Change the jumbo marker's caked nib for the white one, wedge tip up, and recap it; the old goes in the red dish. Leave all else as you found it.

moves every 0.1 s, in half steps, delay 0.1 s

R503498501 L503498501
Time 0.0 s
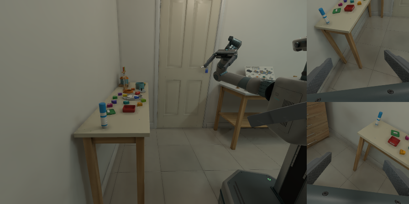C518 R599516486434557451439497579128e655538577 L569534328454559567585507552128e641564257

R503494501 L503494501
R503482501e500484500 L503482501e500482500
R503466501e500468500 L502464499e500466500
R503448501e497450499 L502446499e500448500
R503434501e495440497 L503434501e501434497
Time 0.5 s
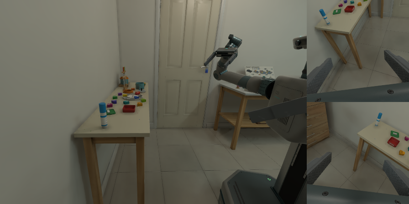C518 R599512486434557451439497579128e655536576 L569530328454559567585507552128e641561257

R502436499e493442498 L503436501e501436497
R502440499e495444497 L503440501e501440497
R502450499e497454499 L502448499e500450500
R503454501e500456500 L503452501e500454500
R503454501e500456500 L503452501e500454500
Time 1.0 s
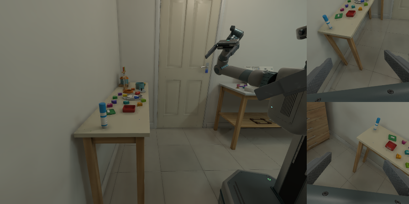C518 R599499486434557451439497579128e654523576 L569518328454559567585507552128e641549257

R503454501e500456500 L503454501e500454500
R503456501e500458500 L503456501e500458500
R503466501e506466505 L502466499e499470503
hold
hold
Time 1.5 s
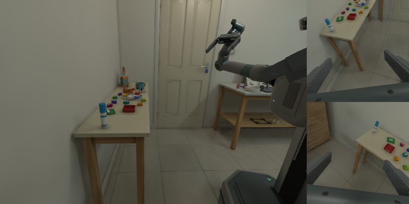C518 R599491486434557451439497579128e654514576 L569509328454559567585507552128e641540257

hold
hold
hold
hold
B504499502
B514496506
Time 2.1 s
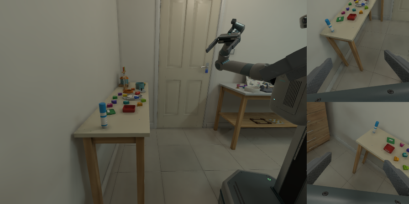C518 R599491486434557451439497579128e655513577 L569509328454559567585507552128e640539257

B526493510
B537490515
L495500506 B546488519
B554486522
B559485524
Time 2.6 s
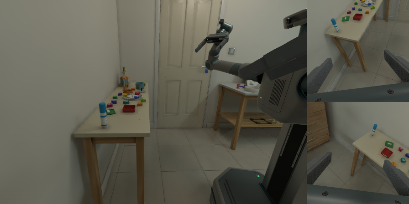C518 R579491489437557448435497576128e634513581 L557509329451559564582507556128e633539261

B562484525
B563484525
B562484525
B558485524
B552486522
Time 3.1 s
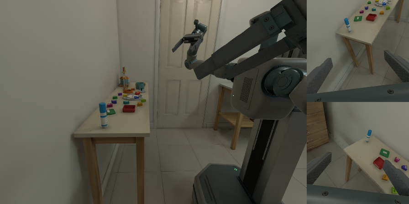C518 R541491491442557442428497569128e587513588 L534509331445559559577507564128e617539270

B544488518
B534491514
B524494510
B512497505
hold
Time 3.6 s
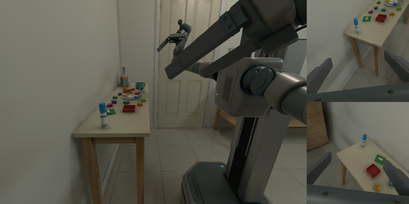C518 R519491491445557439424497565128e556513590 L521509330442559556573507568128e605539274

hold
hold
hold
R496502500
hold
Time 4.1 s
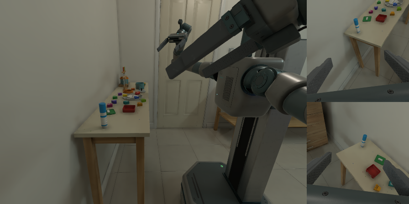C518 R519491491445557439424497565128e555513590 L521509330442559556573507568128e605539275

hold
R502500500500500500497 L502502502
R485514489500496500500 L494524505
R465534475498492500494 L487550509
R441556458498486500500 L475584515
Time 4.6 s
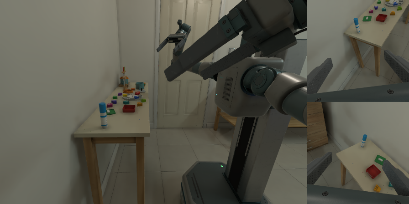C518 R518492490446557438424497564121e555514590 L521511330442559556573507568128e605540275

R424570447498482500495 L470608519
R415578440498478500500 L466622522
R413580438498478500495 L462626526
R413582438496478500500 L460620538
R415582438496480502495 L455610553500498498492
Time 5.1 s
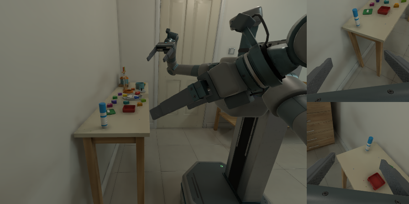C518 R501507478456556430415499553111e546527584 L513535335442559556573507568128e603559280

R415582438496480502500 L449588576
R415580438498480502495 L447566594498498496494
R418576442498480500500 L448536604498498496500
R422572446498482500495 L452514605498496496494
R429568451498484500500 L458498603
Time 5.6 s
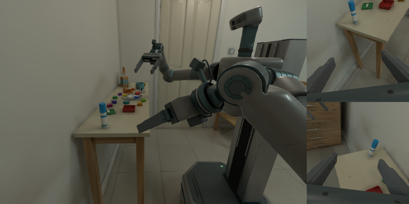C518 R482525464468555423408499538096e536543573 L502552352443561555572506569108e599565283

R433562453496484502500 L462486598500496498500e394484521
R435562454496484500496 L463480594500496498493e376510541
R429566451498484500500 L460474603500496496500e353516561
R422574446498482500495 L455472613500496496494e343512576
R415578440498480502500 L452470621500496496500
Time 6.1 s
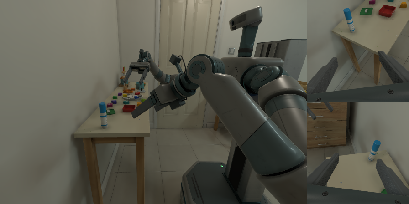C518 R466539454478554419403500526087e529552561 L493549373443563553570504571095e577561287

R414580440498480502495 L453470625498496496493
R414580440498480502500 L454468625
R415580440498480500495 L454468625498496496494
R415580440498480500500 L455470625500496496500
R418576442496482500500 L455470625500496496494
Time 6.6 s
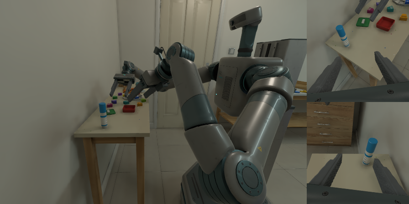C518 R448557441492552415400501510077e520558541 L482544400444566550568503573082e544560308

R431562451498486502500 L455472625500496496500
R448546463498490502500 L455470625500496496493
R470526479500494502500 L455470625498496496500
L455470625498496496494
L454472623498496496500
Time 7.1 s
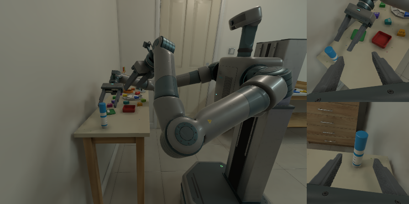C518 R435569432500551414400500500077e512555521 L471538426445569548566501575063e522552333

L456472619500496496497e450468618
L462476600
L472482575
L484488542500498500500
L494494519
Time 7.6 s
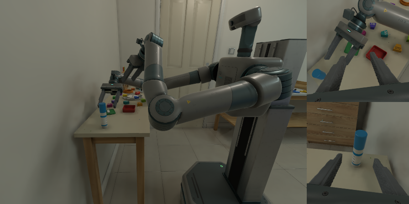C518 R435569432500551414400500500077e512555521 L463533448446571546565500576060e511544356

hold
L502498500
hold
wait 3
R506496499 L504496498
hold
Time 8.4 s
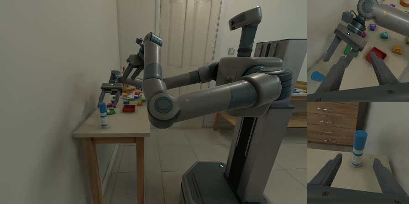C518 R435569432500551414400500500077e512555521 L462533450446571545564500577060e511543359

hold
hold
hold
R502512482
R502528464
R502546443
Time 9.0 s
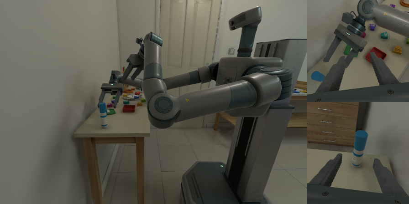C518 R435570431500551414400500500077e512555521 L462533450446571545564500577060e511543359

R501554434
R501552436
R502542439
R503534451
R502526462
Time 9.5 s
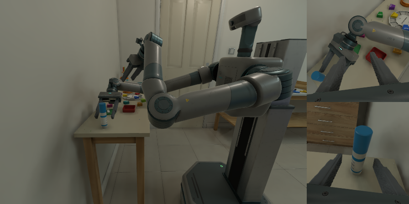C518 R435580417500551414400500500077e512559511 L462533449446571545564500577060e511543359

R502516476
hold
hold
R504498500500500500460
R504498502500500500460
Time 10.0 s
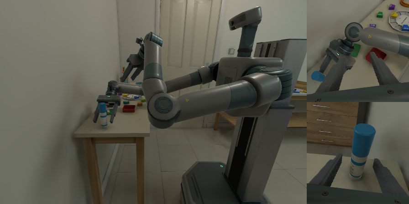C518 R435583413500551414400500500076e512560507 L462533450446571545564500577060e511543359

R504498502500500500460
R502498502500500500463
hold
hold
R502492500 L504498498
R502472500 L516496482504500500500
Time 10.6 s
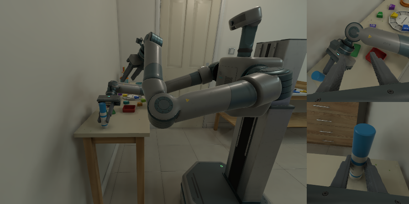C518 R435583414500551414400500500031e512560507 L462533449446571545564500577060e511543359

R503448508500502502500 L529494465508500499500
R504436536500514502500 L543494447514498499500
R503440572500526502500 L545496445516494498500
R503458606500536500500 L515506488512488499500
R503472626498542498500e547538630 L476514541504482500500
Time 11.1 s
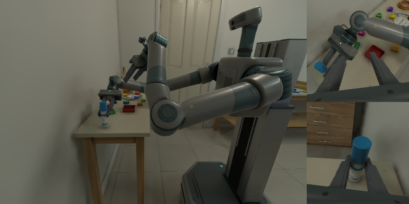C518 R435575418493552415400499507032e513559515 L468532442445568549563495577060e513547351

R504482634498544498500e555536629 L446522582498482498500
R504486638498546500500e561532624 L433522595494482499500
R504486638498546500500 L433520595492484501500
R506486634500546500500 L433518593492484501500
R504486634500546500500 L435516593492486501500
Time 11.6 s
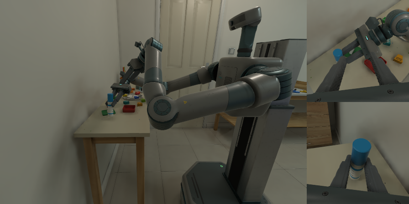C518 R435571447466551421408500539031e524566544 L458537456441569542553494584060e510546365

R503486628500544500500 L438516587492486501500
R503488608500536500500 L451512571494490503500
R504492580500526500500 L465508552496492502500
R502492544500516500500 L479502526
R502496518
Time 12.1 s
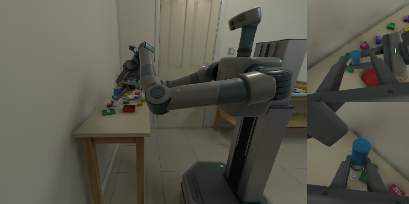C518 R435569472444551434424500565031e537566563 L446540473437571533546499589060e508540383

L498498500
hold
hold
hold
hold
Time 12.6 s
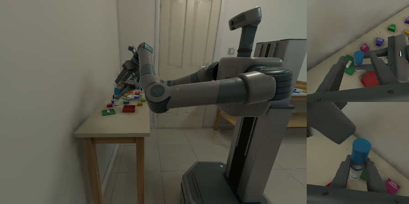C518 R435569475442551436426500567031e538566564 L445540474437570532545499589060e508540385

R500498518506500495500
R498502536511502493500
R495518545513502491500
R496534539511502491500
R498540524
R501536510504500498517
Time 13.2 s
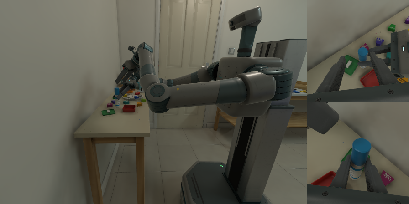C518 R434571481444557440427500568031e538563566 L445540474437570532545499589060e508540385

R502522502
hold
hold
R502502498
R500514496496500504500
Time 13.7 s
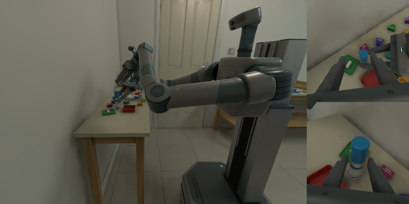C518 R434576483445559441426499568048e539564566 L445540474437570532545499589060e508540385

R497528494491500507500
R497536492489500509500
R497534492489500509500
R499520494493502509500
hold
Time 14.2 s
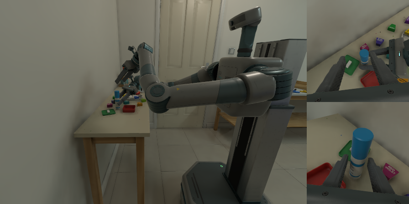C518 R433582482443553438426500568048e542570566 L445541474437570532545499589060e508540385

R502500498498500502500
R502498498500500500460
R502498498500500500460
R502498498500500500460
hold
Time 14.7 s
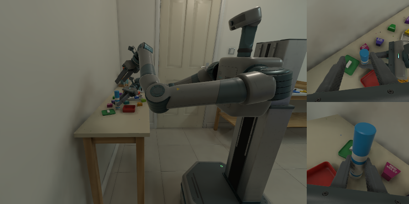C518 R433584482441551437427500568031e543572566 L445540474437570532545499589060e508540385

R502494500
R502476498
R503454494
R508434479
R513426467500498500500
